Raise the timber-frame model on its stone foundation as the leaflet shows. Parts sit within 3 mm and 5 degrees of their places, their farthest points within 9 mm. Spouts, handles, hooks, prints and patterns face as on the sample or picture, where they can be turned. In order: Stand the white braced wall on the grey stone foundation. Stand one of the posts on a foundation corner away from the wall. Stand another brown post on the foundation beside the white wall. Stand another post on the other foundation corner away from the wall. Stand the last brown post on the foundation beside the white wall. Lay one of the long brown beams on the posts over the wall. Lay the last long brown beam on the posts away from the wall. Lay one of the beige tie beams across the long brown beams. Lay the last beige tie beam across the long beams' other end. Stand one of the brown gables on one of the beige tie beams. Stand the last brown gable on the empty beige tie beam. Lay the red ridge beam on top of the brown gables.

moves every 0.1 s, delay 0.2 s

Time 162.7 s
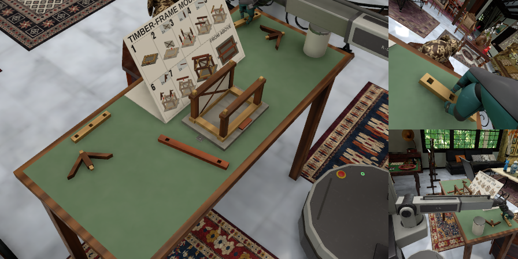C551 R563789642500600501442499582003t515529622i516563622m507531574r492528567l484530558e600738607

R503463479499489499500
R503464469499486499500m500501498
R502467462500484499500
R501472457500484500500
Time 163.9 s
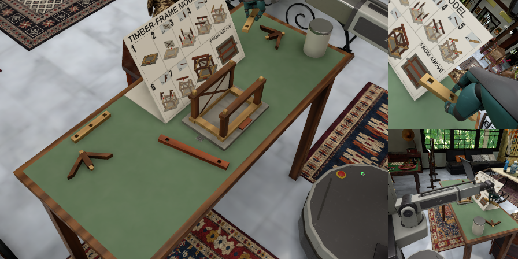C551 R562754594501600502406500535004t515529622i516563622m507533570r492528565l483531557e608709574

R489491447499482501500
R487493448499482500500
R486494448499481500500
R485494448499481500500
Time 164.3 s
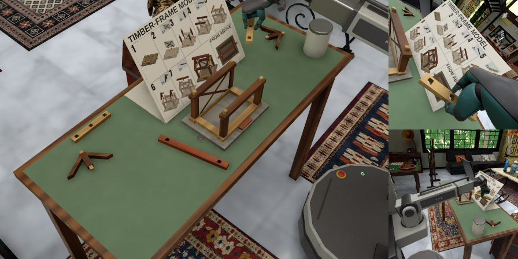C551 R557749568500600503400500507004t515529622i516563622m507533570r492528565l483531557e606705561

R484495448499481501500
R482496449499481501500
R482497450499480500500
R481497450499480500500
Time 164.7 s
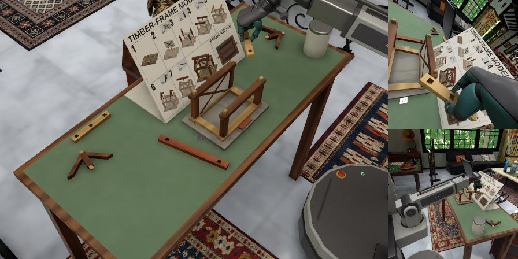C551 R551746546498600503402499480004t515529622i516563622m507533570r492528565l483531557e600703549

R480498451498480501500
R479498453498481501500
R478499454498481501500
R477499456498482501500
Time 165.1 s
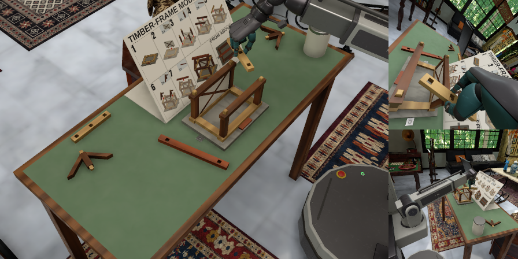C551 R543744525497600502412498453004t515529622i516563622m507533570r492528565l483531557e590701538

R476500456498483500500
R473501455499485500500
R472502455499487500500
R471505459499490499500
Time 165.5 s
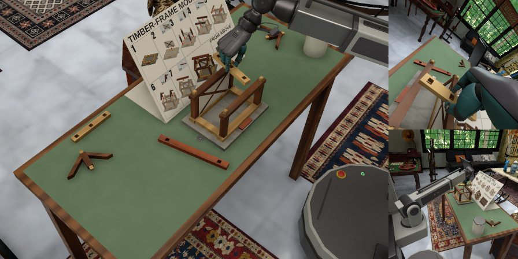C551 R533743506496600500425497434004t515529622i516563622m507533570r492528565l483531557e577700528

R472508465499493499500
R476510474499495499500
R483511483499497500500
R490510491499498500500
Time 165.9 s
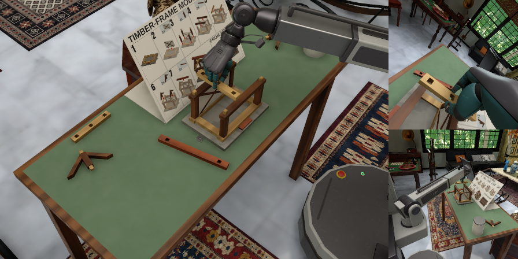C551 R522745491498600499434498425004t515529622i516563622m507533570r492528565l483531557e563701517

R495508497
hold
hold
hold
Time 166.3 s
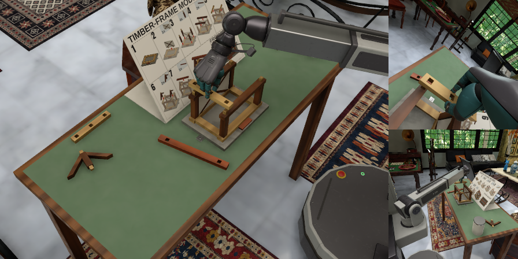C551 R519748488498600498435497424004t515529622i516563622m507533570r492528565l483531557e560704515

hold
hold
R500503501502501501500
R500505499504501503500
R501505498505501503500
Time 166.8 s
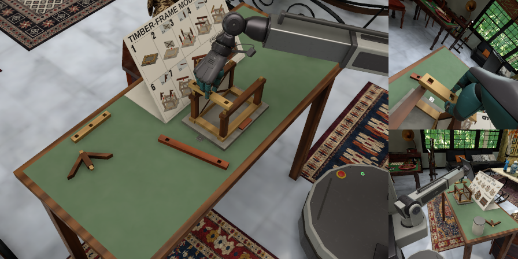C551 R519748488497600499435498424004t515529622i516563622m507533570r492528565l483531557e561704514

R500505498505501503500
R500507499
R500509501
R499508502
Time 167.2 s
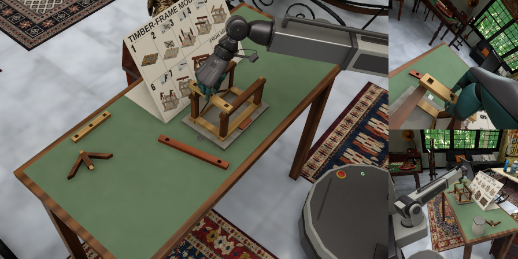C551 R520750487493600506434500425004t515529622i516563622m507533570r492528565l483531557e563705511

R499505502
R498502503
R497501504
R497502503499500499500
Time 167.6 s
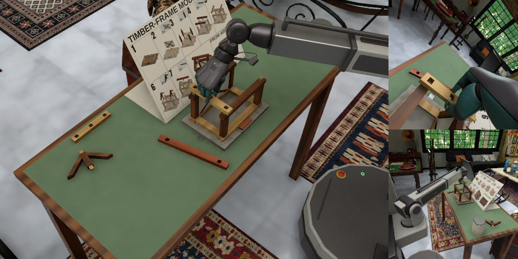C551 R519752487493600506434500425004t515529622i516563622m507533570r492528565l483531557e563706511

R498503502498500497500
R499503502498500497500
R499504503497500497500
R499505502497500497500
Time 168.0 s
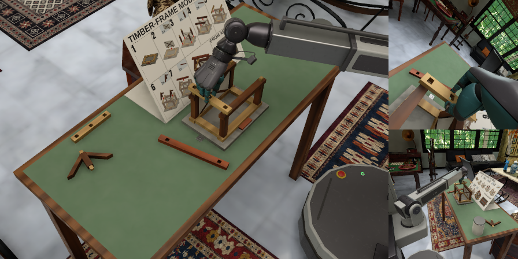C551 R519752487496600504434500425004t515529622i516563622m507533570r492528565l483531557e561706512

R498505502497500497500
hold
hold
hold
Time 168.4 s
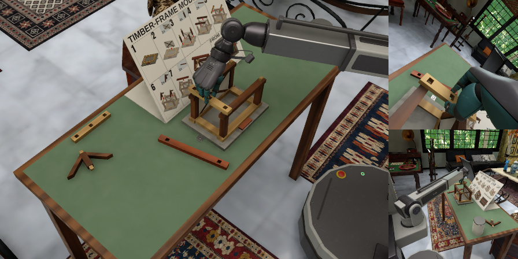C551 R519753487499600500434499425004t515529622i516563622m507533570r492528565l483531557e559708513

R500504501501500500500t503524490i504479494m500500502r499501499l500500502
R500507501t505538479i507464484
R500509501501500500500t507544472i509457477
R500509501m500500499r500501498l501500500
R500508501t507545472i509455474r500500497
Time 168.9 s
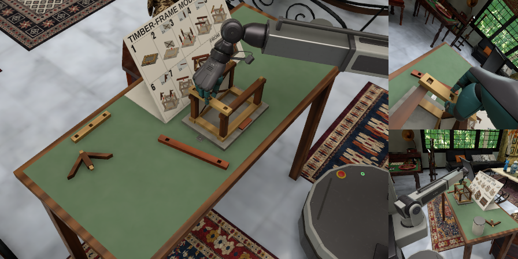C551 R519755487499600501434500425002t515531621i517562622m507532572r492529566l483531558e560709513

R500508501t507543473i509455475
Rt507540477i509457478m500500499
Rt507541475i509455475
R498506501t508543474i510453474
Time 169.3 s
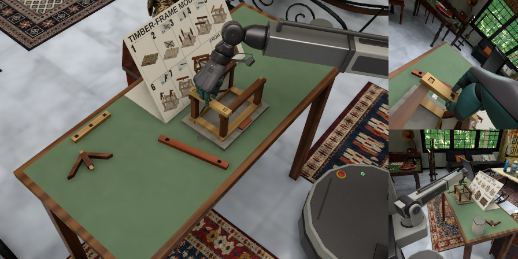C551 R519756487499600501433500425001t515532621i516564622m507533571r492529565l483531557e560710513

R498505501
R499504501
R499502502
hold
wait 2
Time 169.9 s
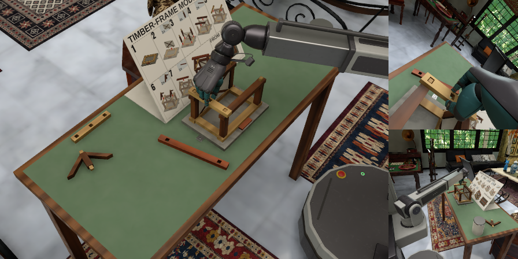C551 R519756487499600501434500425001t515532621i516564622m507533570r492529565l483531557e560709513

hold
hold
R500502502
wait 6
R499503502t503524490i504473491r500500499l501500500
Rt500499500i500499500r500499500l499500500
Ri499501500r499500500l500500501
R500503501r500501500l500500501
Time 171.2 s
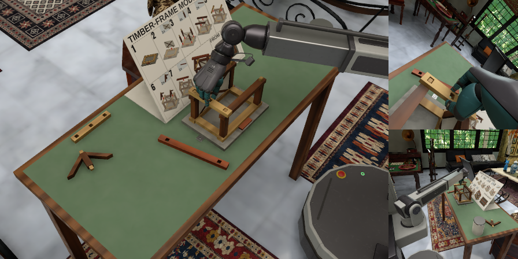C551 R519756488499600501433500425003t517531622i519565623m507533570r492528565l483531556e560709513

R500502502t499500500i498501500r500501500l501500500
R499501502i499501500
R499500502t500496500i499505500m500500501l500500501
R499499501t500490500i499510500m500502505r500500505l500500503
R499496502t500487500i499512500m500502510r500499506l500500508
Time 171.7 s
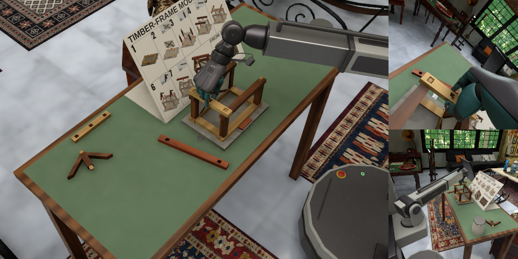C551 R519756487499600502434501425005t515529622i516567623m507533570r492529565l483531557e560709513

R499493502500501500500t500488500i500512500m500501507r499501509l500500508
R498490504500503499500t500492500i500508499m499502510r499501505l500500506
R497489505501505499500r500501503l500502506
R495491508502509498500i500501500m499501506r500501503l500502505
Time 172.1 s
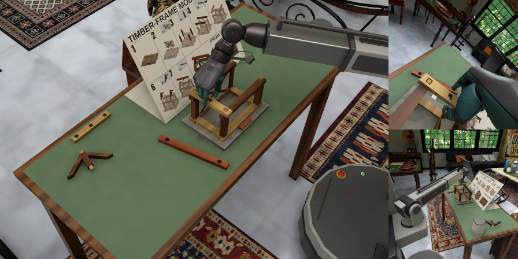C551 R519752488500600502432501426027t515516622i515581623m507534580r491529574l482530565e560706513

R494495509501512497500i500499500m500501503l500502505
R493500510501513496500m500501502r500501502l500501502
R494503509501511497500l500500502
R496503506501508498500
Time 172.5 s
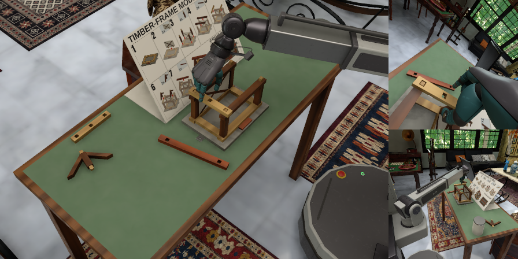C551 R518749490503600503423504436030t515514622i515582623m506536586r492530577l482532569e559703513

R498503504501505499500
R498502503
hold
hold
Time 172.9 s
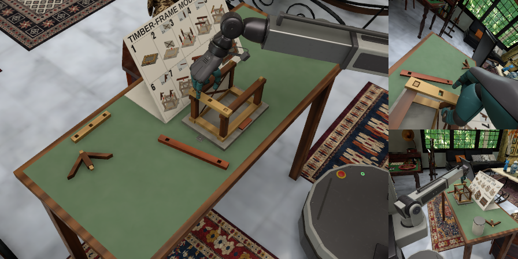C551 R516750492506600504417507444030t515514622i515582623m506536586r492531578l482532570e559703512

hold
B502502500
B507507500
B515515500
B523524500
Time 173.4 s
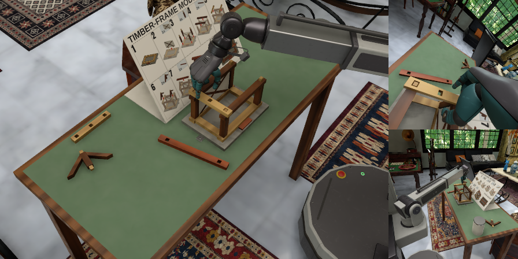C551 R516749492506600504417507444030t515514622i515582623m506536586r492531578l482532570e557703511

B531532500
B537538500
B543542500
B546546500
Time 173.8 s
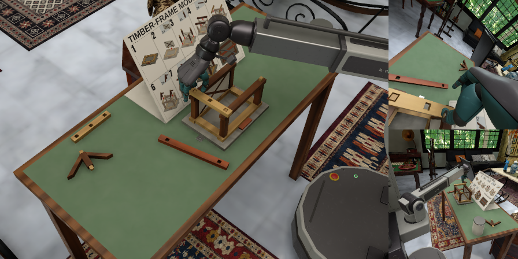C551 R501750488506600504417507444030t515514622i515582623m506536586r492531578l482532570e541703504

B547549500
B550550499
B552549499
B548548500
